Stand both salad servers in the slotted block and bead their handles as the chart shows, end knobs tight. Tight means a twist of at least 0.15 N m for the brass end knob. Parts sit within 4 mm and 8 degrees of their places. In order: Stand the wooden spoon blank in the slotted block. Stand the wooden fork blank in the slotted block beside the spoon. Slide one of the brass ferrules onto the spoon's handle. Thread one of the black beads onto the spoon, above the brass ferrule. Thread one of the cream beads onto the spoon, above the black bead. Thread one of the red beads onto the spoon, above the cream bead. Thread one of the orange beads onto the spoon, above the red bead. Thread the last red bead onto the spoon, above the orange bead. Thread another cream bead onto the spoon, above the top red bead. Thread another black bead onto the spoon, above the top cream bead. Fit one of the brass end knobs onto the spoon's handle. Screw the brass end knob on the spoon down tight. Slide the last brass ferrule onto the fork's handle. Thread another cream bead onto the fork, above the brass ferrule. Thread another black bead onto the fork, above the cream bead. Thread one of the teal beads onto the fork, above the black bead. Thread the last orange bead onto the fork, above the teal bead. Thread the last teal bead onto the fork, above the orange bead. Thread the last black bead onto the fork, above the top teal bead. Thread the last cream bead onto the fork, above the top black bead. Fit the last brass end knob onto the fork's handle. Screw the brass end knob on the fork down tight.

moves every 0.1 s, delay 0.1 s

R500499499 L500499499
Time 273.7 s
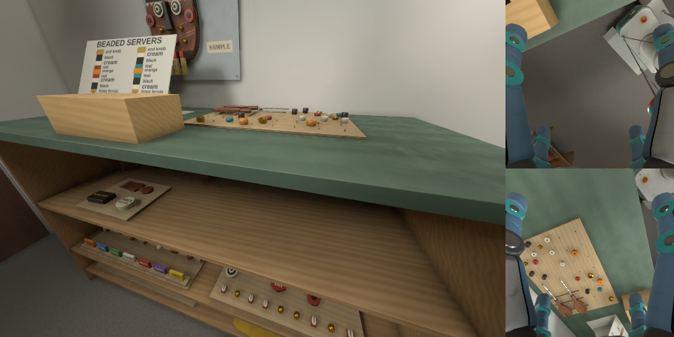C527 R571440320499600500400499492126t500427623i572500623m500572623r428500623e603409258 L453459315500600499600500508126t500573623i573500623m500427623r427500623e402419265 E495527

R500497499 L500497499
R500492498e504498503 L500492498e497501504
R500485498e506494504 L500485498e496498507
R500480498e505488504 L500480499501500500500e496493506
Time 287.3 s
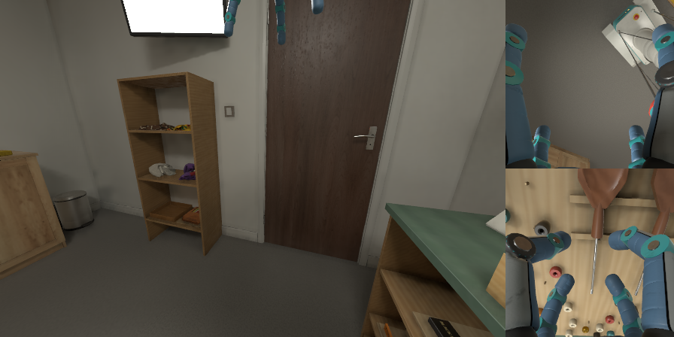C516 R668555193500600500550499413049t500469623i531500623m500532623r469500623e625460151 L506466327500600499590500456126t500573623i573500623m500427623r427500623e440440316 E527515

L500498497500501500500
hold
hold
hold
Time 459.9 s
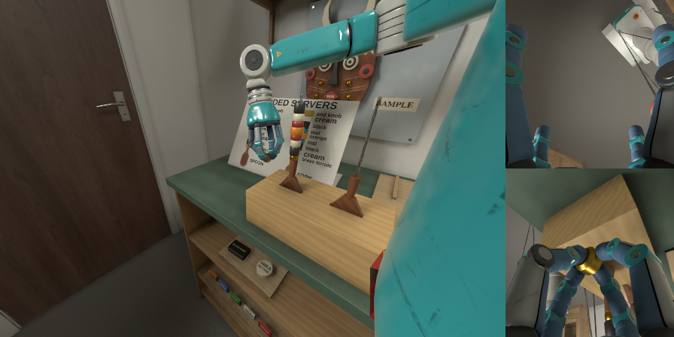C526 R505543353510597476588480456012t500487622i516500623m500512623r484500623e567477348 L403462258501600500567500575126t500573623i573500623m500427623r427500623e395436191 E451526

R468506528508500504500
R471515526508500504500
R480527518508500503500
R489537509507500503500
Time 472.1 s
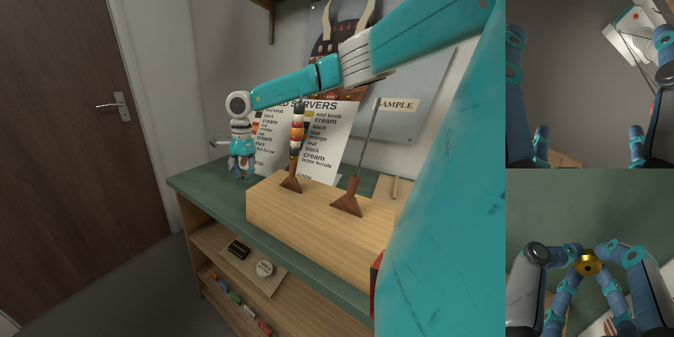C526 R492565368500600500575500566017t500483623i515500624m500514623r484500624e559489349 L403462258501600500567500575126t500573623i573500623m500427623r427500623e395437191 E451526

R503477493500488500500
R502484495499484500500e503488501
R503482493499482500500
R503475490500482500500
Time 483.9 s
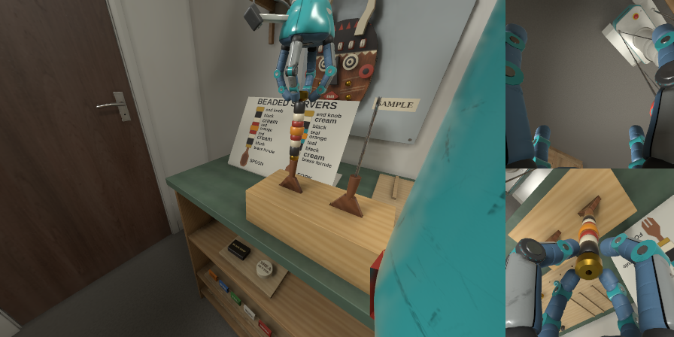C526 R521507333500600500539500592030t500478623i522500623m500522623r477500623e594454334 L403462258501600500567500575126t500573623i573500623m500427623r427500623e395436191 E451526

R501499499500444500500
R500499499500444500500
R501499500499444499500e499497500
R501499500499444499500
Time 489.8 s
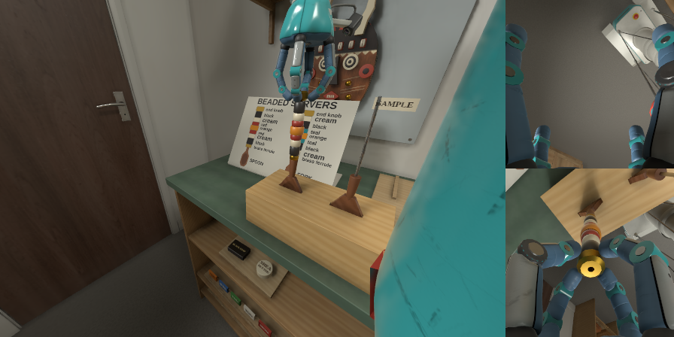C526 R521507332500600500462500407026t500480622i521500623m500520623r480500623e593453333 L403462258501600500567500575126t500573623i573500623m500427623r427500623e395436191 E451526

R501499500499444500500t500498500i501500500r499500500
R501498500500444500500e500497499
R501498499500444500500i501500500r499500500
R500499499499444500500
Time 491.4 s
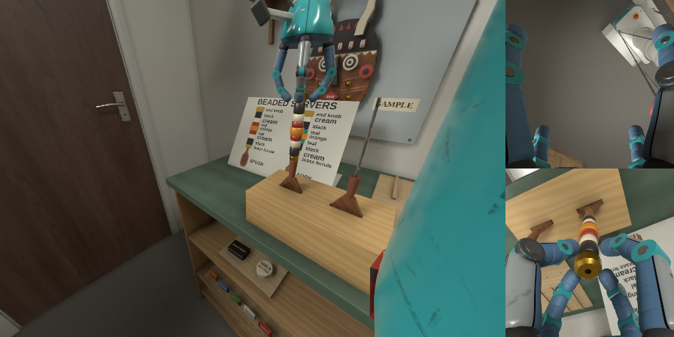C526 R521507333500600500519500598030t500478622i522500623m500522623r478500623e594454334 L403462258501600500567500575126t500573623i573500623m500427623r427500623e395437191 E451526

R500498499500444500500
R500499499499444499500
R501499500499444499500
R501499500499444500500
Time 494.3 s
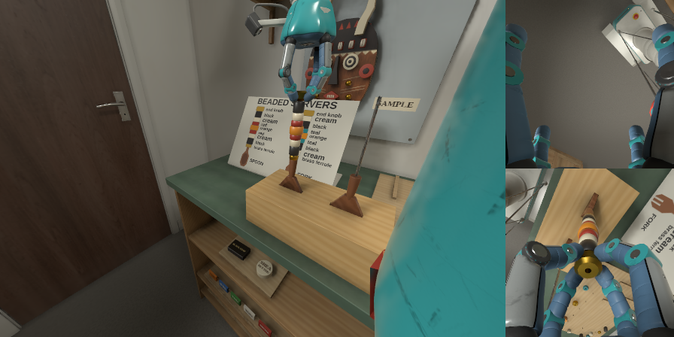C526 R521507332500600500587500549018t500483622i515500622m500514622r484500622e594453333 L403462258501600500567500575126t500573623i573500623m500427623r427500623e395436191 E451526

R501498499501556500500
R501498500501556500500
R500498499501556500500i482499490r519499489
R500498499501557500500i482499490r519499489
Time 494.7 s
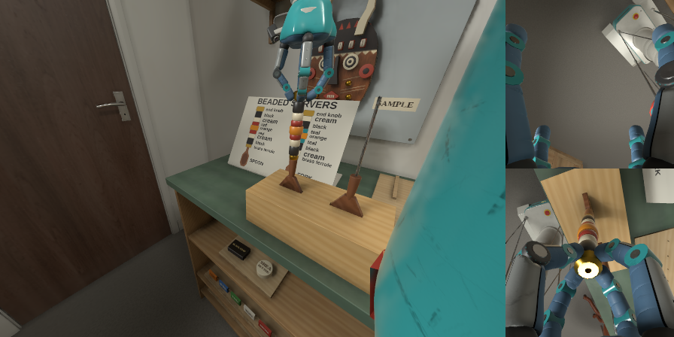C526 R521507332500600500595500468018t500483622i515500622m500514622r484500622e594453333 L403462258501600500567500575126t500573623i573500623m500427623r427500623e395436191 E451526

R501498499501556500500i482498490r519498490
R501498500500556500500i482498490r519498490
R501498500500556500500i482498490r519498490
R500498499501556500500i482498490r519498490
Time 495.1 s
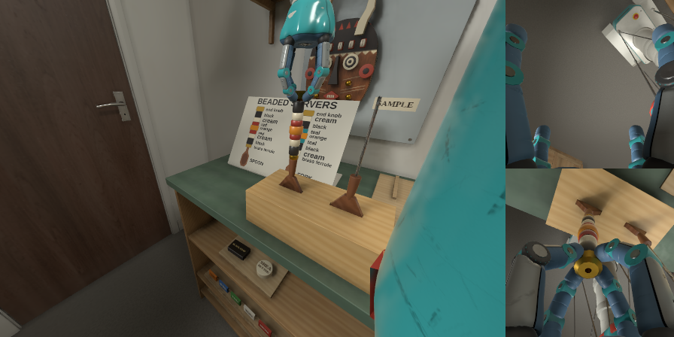C526 R521507333500600500540500408018t500483622i515500622m500514622r484500622e593454333 L403462258501600500567500575126t500573623i573500623m500427623r427500623e395436191 E451526

R500498499501556500500i482498490r519498489
R500498499501556500500i482498490r519498489
R501498499501556500500i482498490r519498489e500496499
R501499499501556500500i482498490r519498490
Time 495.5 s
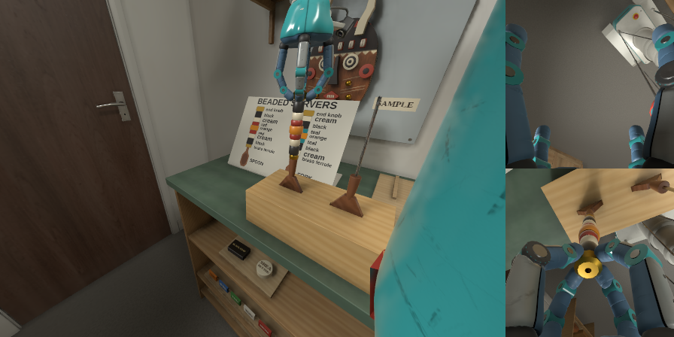C526 R521507332501600500450500413018t500483622i515500622m500514622r484500622e593453333 L403462258501600500567500575126t500573623i573500623m500427623r427500623e395436191 E451526

R500498500501556501500i482498490r519498490
R501498500501553500500i482498490r519498490
R501498500500533500500i482498490m499483490r519498489
R501498499500512500500t500514493i482497490m499483490r519497489
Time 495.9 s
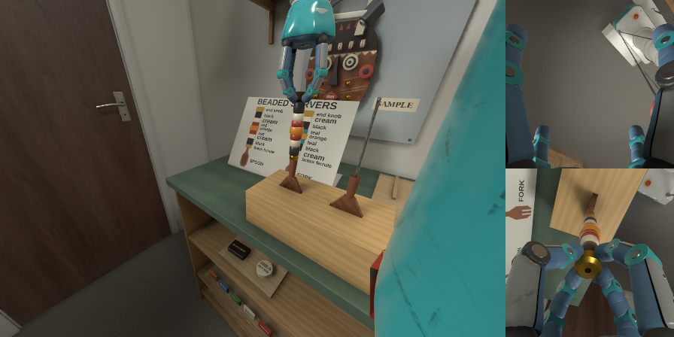C526 R521508332501600500406501466018t500483622i515500622m500514622r484500622e593453333 L403462258501600500567500575126t500573623i573500623m500427623r427500623e395436191 E451526

Ri482497490m499483490r519497489
Ri482497490r519497490
Rt500510495i486498493m499487493r515498493
Rt500504498i495499498m500495498r505499498
Rt500499500i501500500m500501500r499500500
Rt500498500i502500500m500502500r498500500
R500499500500496500500t500497500i503500500m500503500r497500500
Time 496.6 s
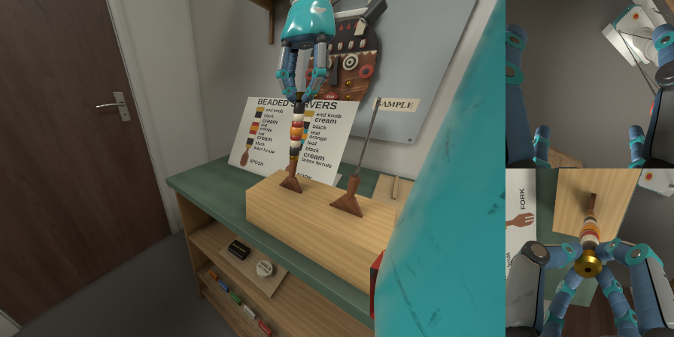C526 R521507332501600500405501468021t500481623i517500623m500516623r482500623e593453333 L403462258501600500567500575126t500573623i573500623m500427623r427500623e395437191 E451526

R500499500500477500500
R500499499499456500500
R501499499499446500500t500501500
R501498499499445500500t500501500
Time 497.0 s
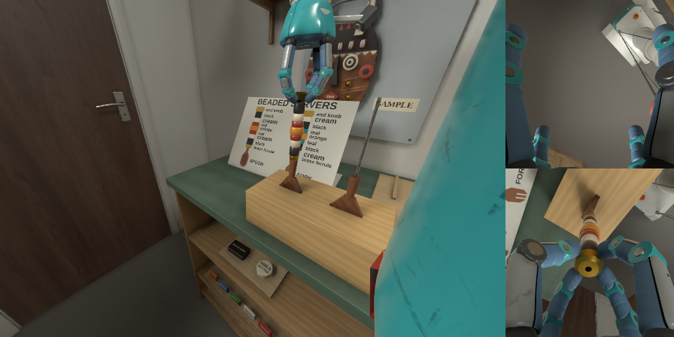C526 R521508332501600500428500430025t500479623i519500623m500518622r480500623e593453334 L403462258501600500567500575126t500573623i573500623m500427623r427500623e395437191 E451526

R501498499500444500500
R500499499500444500500i501500500m500502500
R500499500499444500500
R501499500499444500500
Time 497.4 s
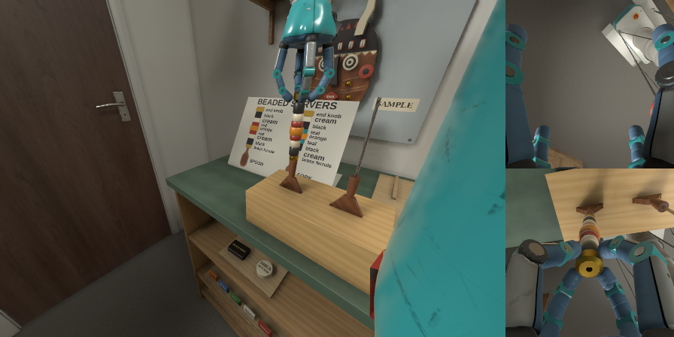C526 R521507332500600500503500400025t500480623i519500623m500519622r480500623e593453334 L403462258501600500567500575126t500573623i573500623m500427623r427500623e395437191 E451526

R501499499499444500500t500499500i501500500m500501500r499500500
R501499499500444500500i502500500m500501500
R500499500500444500500t500498500m500502500r498500500
R500499500499444500500
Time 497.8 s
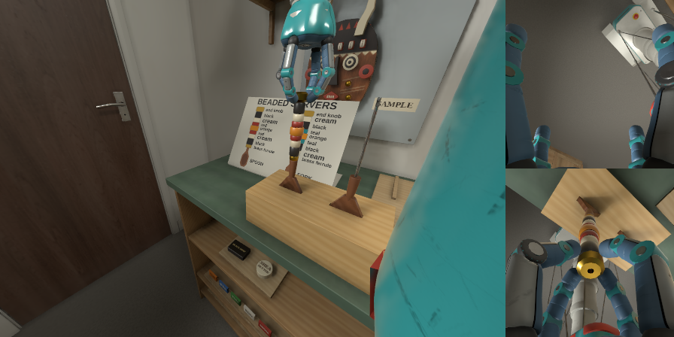C526 R521508332500600500576500435027t500479623i521500623m500520623r479500623e593454334 L403462258501600500567500575126t500573623i573500623m500427623r427500623e395437191 E451526

R500498499499444500500
R501498499500444500500e500497498
R501499499500444500500
R501498500499444500500
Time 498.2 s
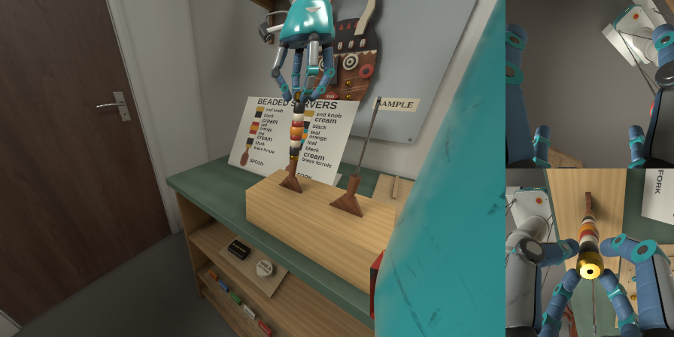C526 R521507332500600500599500513030t500478623i522500623m500522623r478500623e593453334 L402462258501600500567500575126t500573623i573500623m500427623r427500623e395436191 E451526

R501499500499444500500
R500499500499444500500
R500499499499444500500
R501499499499444500500
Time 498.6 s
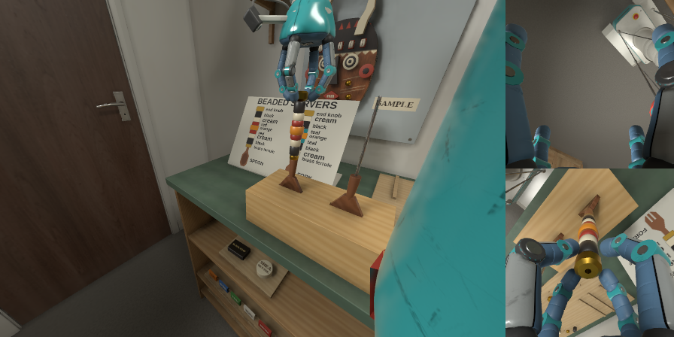C526 R521507333500600500557500582030t500478623i522500623m500522623r478500623e593453333 L403462258501600500567500575126t500573623i573500623m500427623r427500623e395436191 E451526

R501499499500444500500
R501499499500444500500
R500499499499444500500
R500499500499444500500
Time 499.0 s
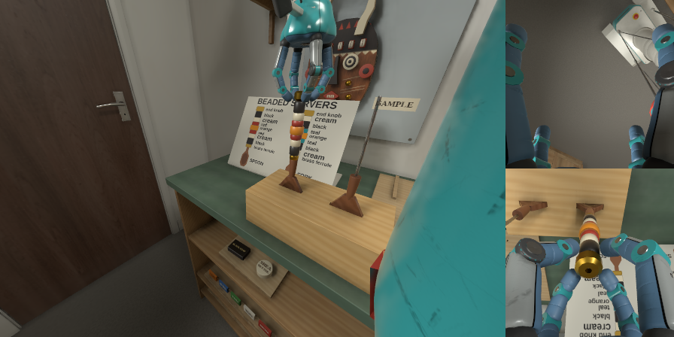C526 R521507332500600500467500594030t500478623i522500623m500522623r478500623e593454334 L403462258501600500567500575126t500573623i573500623m500427623r427500623e395436191 E451526

R500498500500444500500
R501498500500444500500
R501499499499444499500
R501499499499448499500e499497500
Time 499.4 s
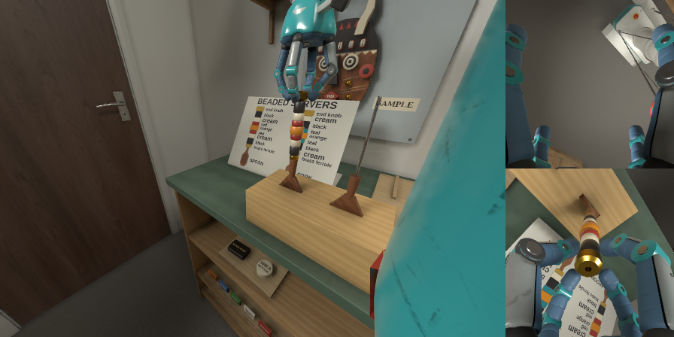C526 R521507333500600500413500549030t500478623i522500623m500522623r478500623e594454334 L403462258501600500567500575126t500573623i573500623m500427623r427500623e395436191 E451526

R501499499500467500500
R500498500500488501500
R501499500500498500500
hold
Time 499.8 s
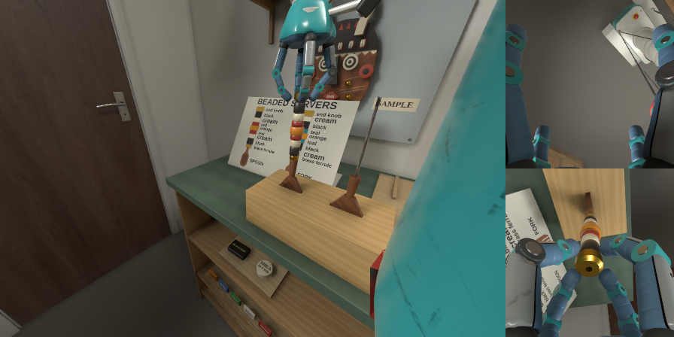C526 R521507333500600500401500510030t500478623i522500623m500522623r478500623e593453333 L403462258501600500567500575126t500573623i573500623m500427623r427500623e395436191 E451526

R500499499t500503500i497500500m500497500r503500500
Rt500504500i496500500r504500500
Rm500496500r504500500
Rt500504500i496500500m500496500r504500500
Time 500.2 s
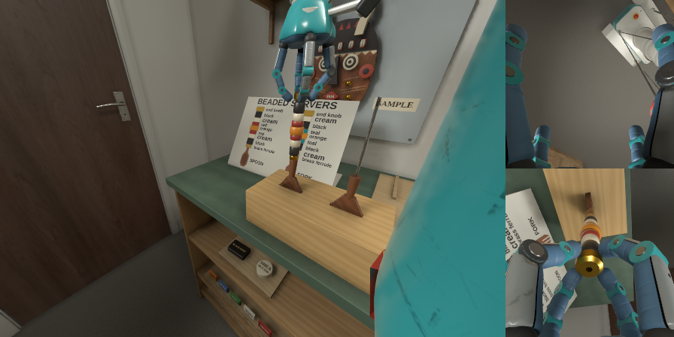C526 R521507332501600500401501511025t500481623i519500623m500519623r481500623e593453334 L403462258501600500567500575126t500573623i573500623m500427623r427500623e395436191 E451526

R501499500500504500500t500504500i496500500r504500500
R501499500500523500500t500499500i500500501m500498500r502500500
R501499499501544500500t500504498i492500497m500493497r508500497
R500499499501554500500t500509495i485500492m500485492r515500492
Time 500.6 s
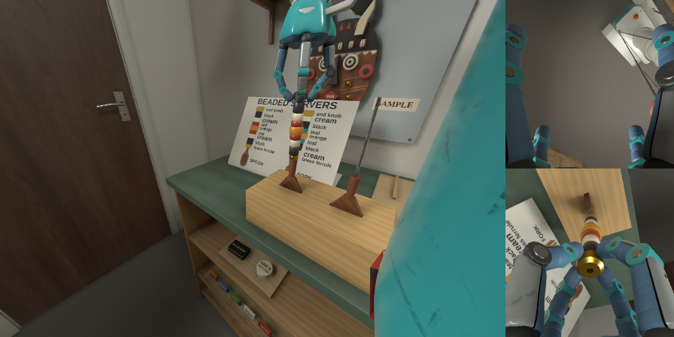C526 R521507332501600500406501534022t500482623i518500624m500518623r483500623e593453334 L403462258501600500567500575126t500573623i573500623m500427623r427500623e395436191 E451526

R500499500501556501500t500514493i479500488m500481489r520500488
R500498500501556501500
R501498499501556500500m500483491
R501498499500556500500r518500490
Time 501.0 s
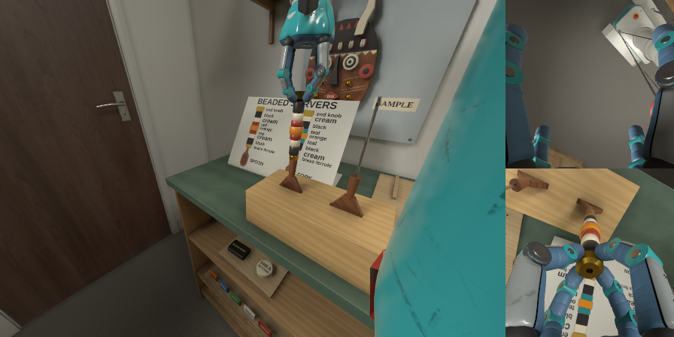C526 R521507332500600500461500592018t500484622i516500622m500515622r485500622e593453333 L403462258501600500567500575126t500573623i573500623m500427623r427500623e395436191 E451526

R500498500501556501500
R500498500501557501500
R501498499501556500500
R501498499501556500500
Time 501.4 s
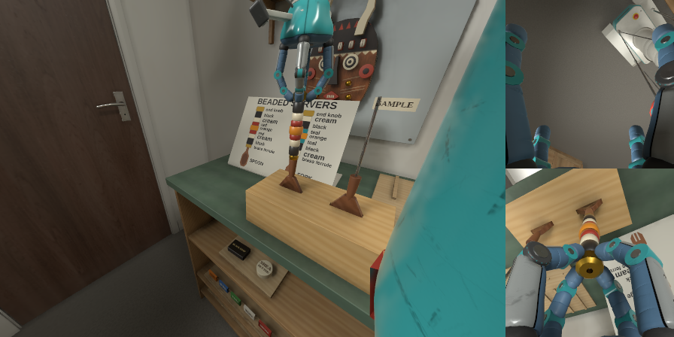C526 R521507333500600500543500590018t500484622i516500622m500515622r485500622e593454333 L403462258501600500567500575126t500573623i573500623m500427623r427500623e395436191 E451526

R500498499501556500500
R501498499501556500500
R501498499501556500500
R501498499501556501500
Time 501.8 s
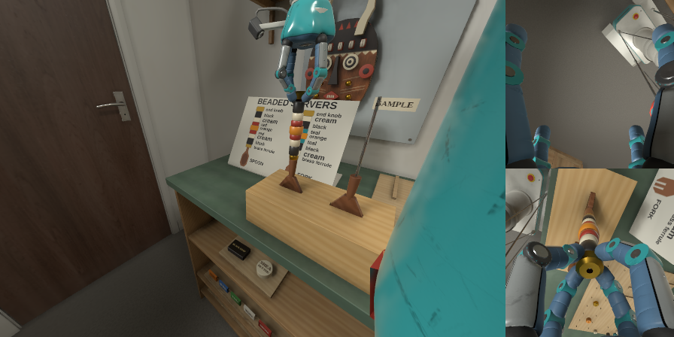C526 R521507332501600500595499530018t500484622i516500622m500515622r485500622e593454334 L403462258501600500567500575126t500573623i573500623m500427623r427500623e395436191 E451526

R500498499501556501500
R500498500501557500500
R501498500500556500500
R501498499500556500500
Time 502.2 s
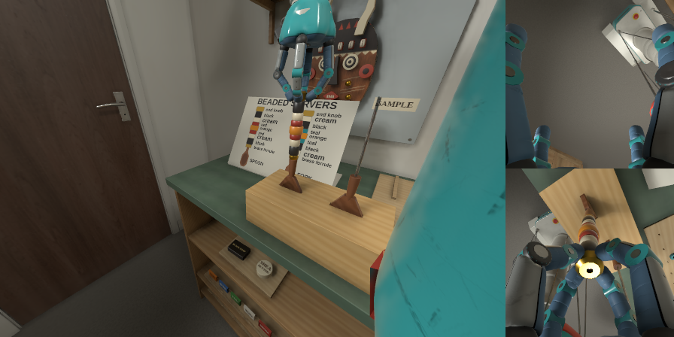C526 R521507333500600500586500449018t500484622i516500622m500515622r485500622e593454334 L403462258501600500567500575126t500573623i573500623m500427623r427500623e395436191 E451526

R501498499501556500500
R500499499501556500500e499497500
R500499499501556500500
R501498500501556500500
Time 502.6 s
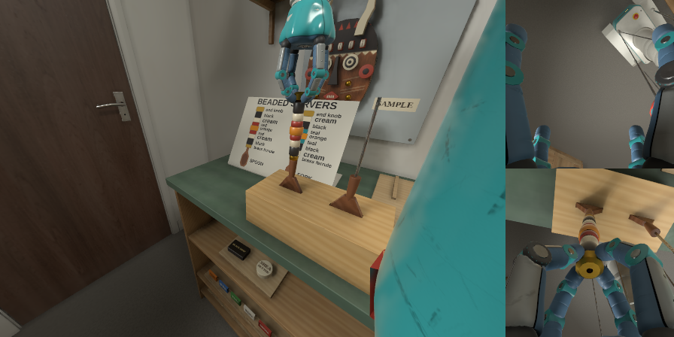C526 R521508332500600500509500400018t500484622i516500622m500515622r485500622e593453333 L403462258501600500567500575126t500573623i573500623m500427623r427500623e395437191 E451526

R501498500501556500500
R501498499501556500500
R500498499500556500500
R500498499500556500500
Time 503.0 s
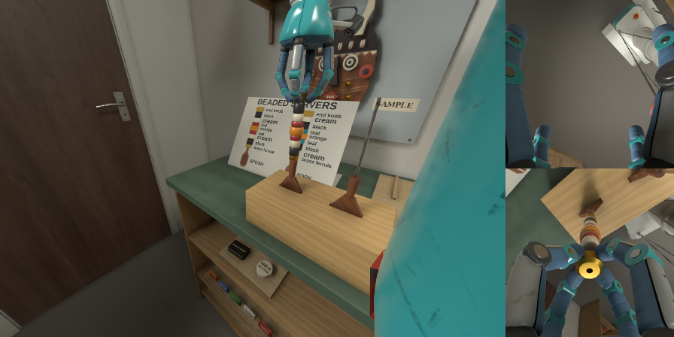C526 R521508332501600500441501419018t500484622i516500622m500515622r485500622e593453333 L403462258501600500567500575126t500573623i573500623m500427623r427500623e395437191 E451526

R501498500501553500500
R501498499501533500500
R501498499500512501500
hold
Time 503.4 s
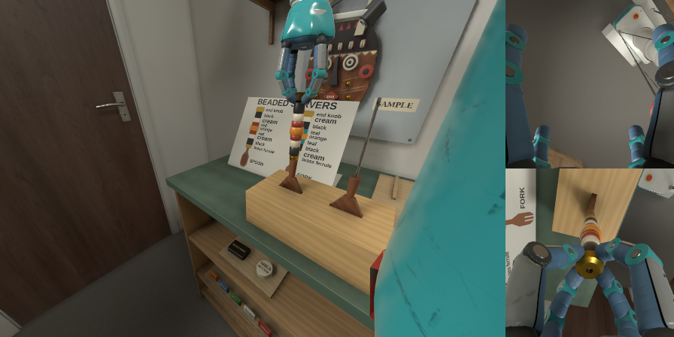C526 R521508332501600500405501467018t500484622i516500622m500515622r485500622e593454334 L403462258501600500567500575126t500573623i573500623m500427623r427500623e395437191 E451526

R500498500500500500500
hold
R500498499
R501498499
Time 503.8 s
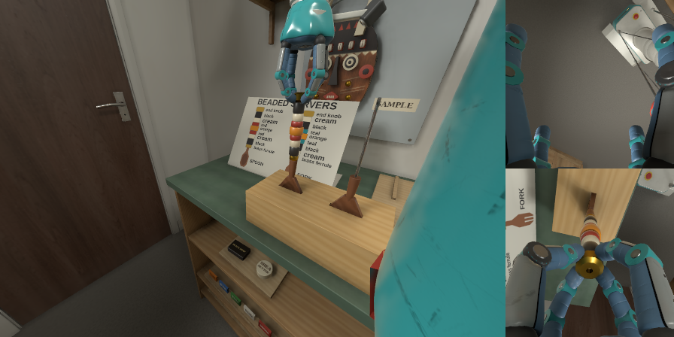C526 R521508333500600500405500468018t500484622i516500622m500515622r485500622e593454334 L403462258501600500567500575126t500573623i573500623m500427623r427500623e395437191 E451526

Rt500510495i486500493m500487494r514500493
Rt500503499i495500498m500496498r505500498
R500498499500501500500t500499500i501500500m500501500r499500500
Rt500498500i502500500m500502500r498500500
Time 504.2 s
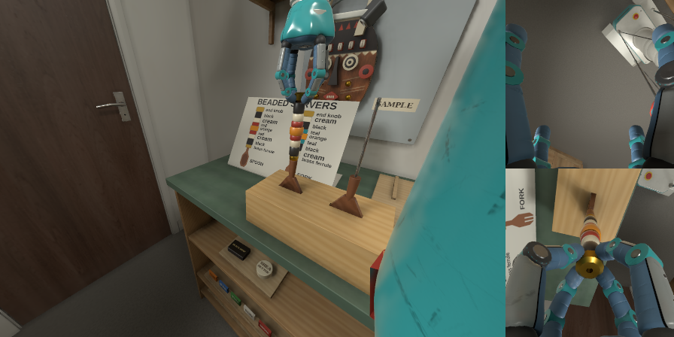C526 R521508332500600500405500468020t500483623i517500623m500516622r484500623e593453333 L403462258501600500567500575126t500573623i573500623m500427623r427500623e395437191 E451526

R501498500500496500500t500497500i503500500m500503500r497500500
R501499500500476500500
R501499499500456500500
R500499499499446500500i502500500r498500500
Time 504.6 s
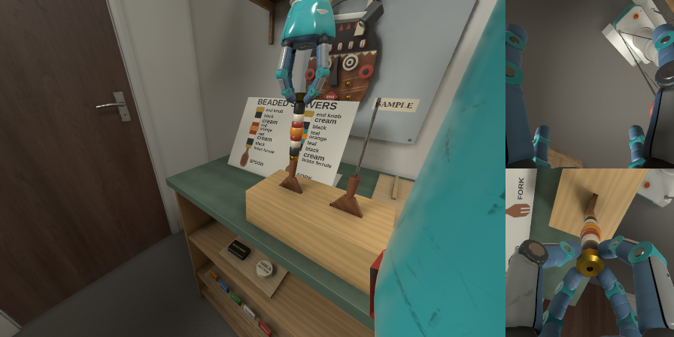C526 R521508333500600500415500447025t500480623i519500623m500519622r481500623e593453333 L403462258501600500567500575126t500573623i573500623m500427623r427500623e395437191 E451526

R500499499499445500500t500499500m500501500
R501499499500444500500
R501499499500443500500t500499500i501500500m500502500r498500500
R501499500499444500500t500499500i501500500m500502501
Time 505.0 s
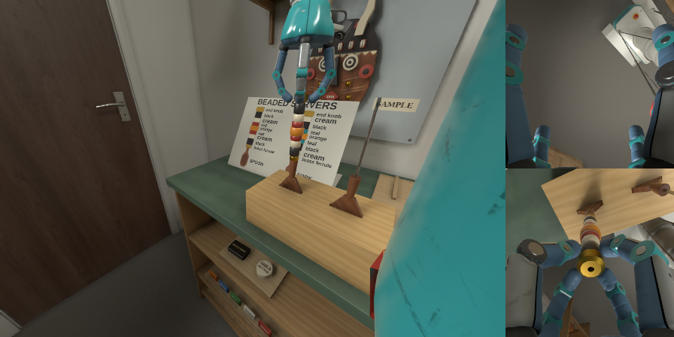C526 R521508332500600500482500402027t500479623i521500623m500520622r480500623e594454334 L403462258501600500567500575126t500573623i573500623m500427623r427500623e395437191 E451526

R500498500499444500500m500502501
R500498500500444500500e500497499
R501499499500444500500t500499500
R501499499500444500500
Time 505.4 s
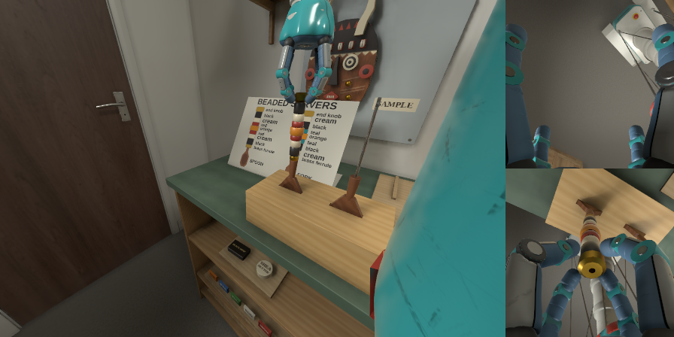C526 R521508332500600500561500421029t500479623i522500623m500522623r478500623e593453333 L403462258501600500567500575126t500573623i573500623m500427623r427500623e395437191 E451526

R501499499499445499500
R500499500499444500500
R500499500499444500500
R501498499500444500500
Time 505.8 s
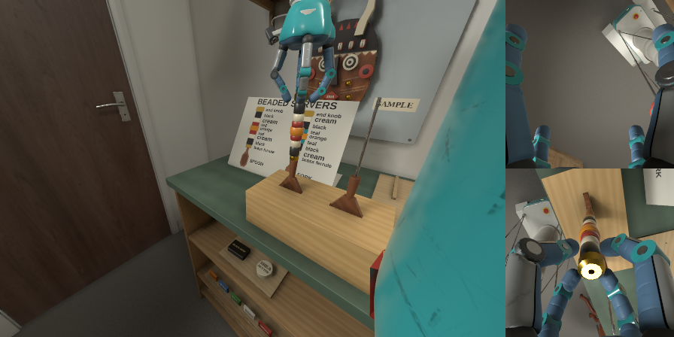C526 R521508332500600500600500492030t500478623i522500623m500522623r478500623e593454334 L403462258501600500567500575126t500573623i573500623m500427623r427500623e395437191 E451526

R501498499500444500500
R501499500499444500500
R500499500499444500500
R500499499499444500500
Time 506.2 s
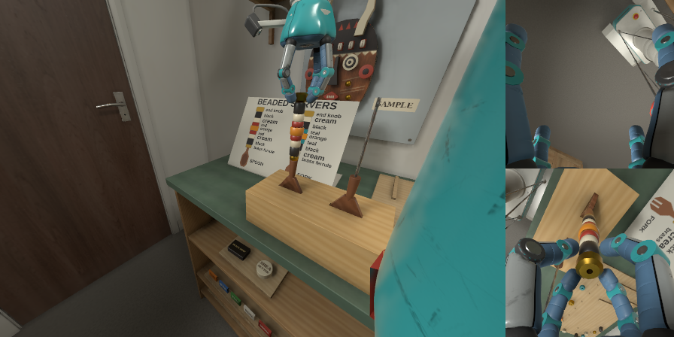C526 R521508332500600500565500576030t500478623i522500623m500522623r478500623e593454334 L403462258501600500567500575126t500573623i573500623m500427623r427500623e395437191 E451526

R501499499499444500500
R501499499499444500500
R501498500500444500500
R500499500500444500500
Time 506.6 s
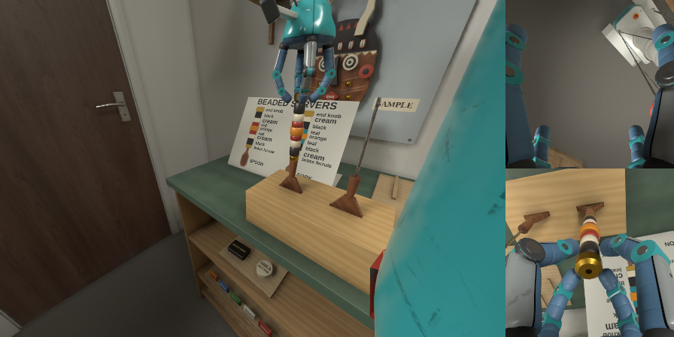C526 R521508332500600500498500600030t500478623i522500623m500522623r478500623e594454334 L403462258501600500567500575126t500573623i573500623m500427623r427500623e395437191 E451526

R500499500499445500500
R500499499499445500500e500497499
R501499499500444500500
R501498499500444500500
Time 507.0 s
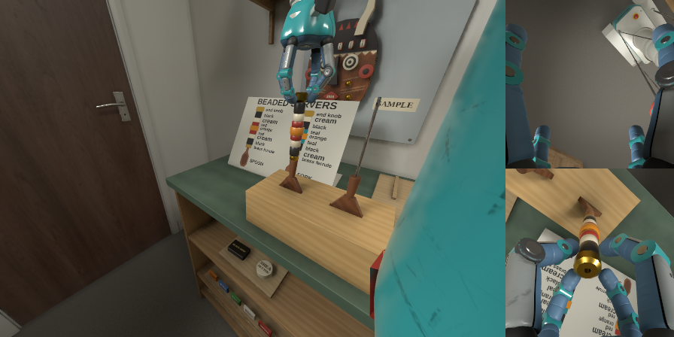C526 R521508332500600500425500566030t500478623i522500623m500522623r478500623e593454334 L403462258501600500567500575126t500573623i573500623m500427623r427500623e395436191 E451526

R501499500499448499500
R501499500500467500500
R500499500500488500500
R500498499500498500500
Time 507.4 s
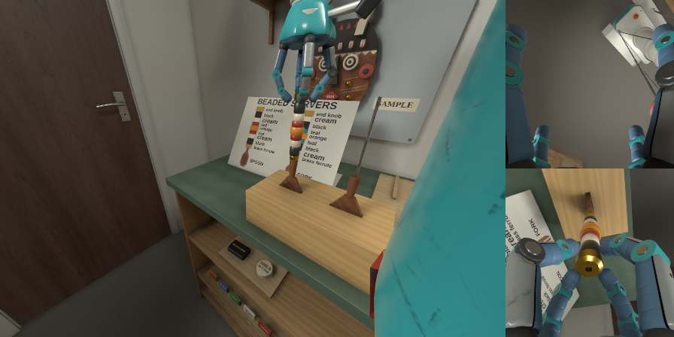C526 R521508332500600500401500512030t500478623i522500623m500522623r478500623e594454333 L403462258501600500567500575126t500573623i573500623m500427623r427500623e395436191 E451526

hold
Rt500503500i496500500m500496500r503500500
Rt500504500i495500500m500495500r504500500
hold
Rt500504501i495500500m500495500r504500501
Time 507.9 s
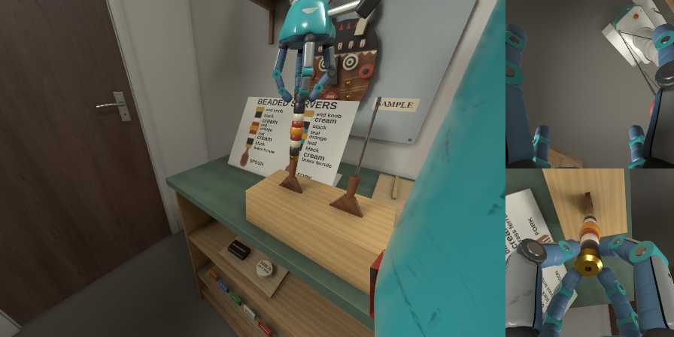C526 R521507332500600500401500511026t500480623i519500623m500519623r480500623e593454334 L403462258501600500567500575126t500573623i573500623m500427623r427500623e395436191 E451526

R501499500500504500500t500502501i495500500m500495500r504500501
R501499500500522500500t500501500i498500499m500498499r501500500
R501499499501542500500t500506496i491500495m500490495r509500495
R501499499501551500500t500512493i483500490m500484490r517500490
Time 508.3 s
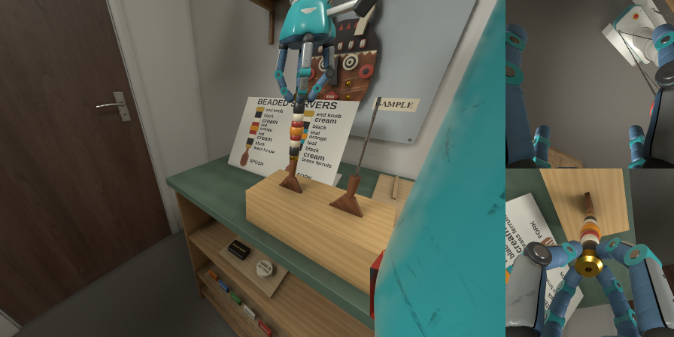C526 R521507333500600500403500525021t500482624i517500624m500517624r482500624e593454334 L403462258501600500567500575126t500573623i573500623m500427623r427500623e395436191 E451526

R500499499501552500500t500514492i480500488m500480488r520500488
R500498500501553500500i481500489m500481489
R500498500501553501500m500482490
R501498499501554501500
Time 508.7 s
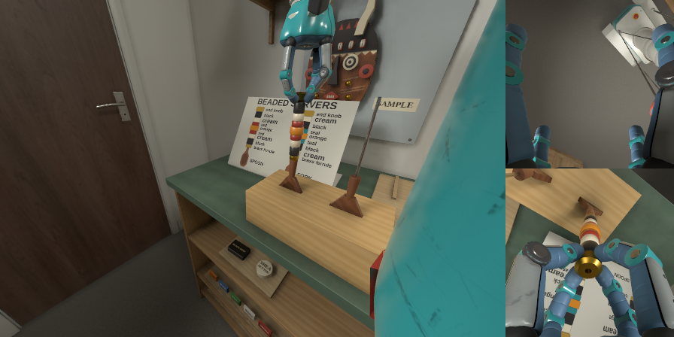C526 R521508332501600500448500585018t500484622i515500622m500515622r484500622e593454334 L403462258501600500567500575126t500573623i573500623m500427623r427500623e395436191 E451526

R501498499500554500500i482500490
R501498499500553500500
R500498500501553500500
R500498499501553500500
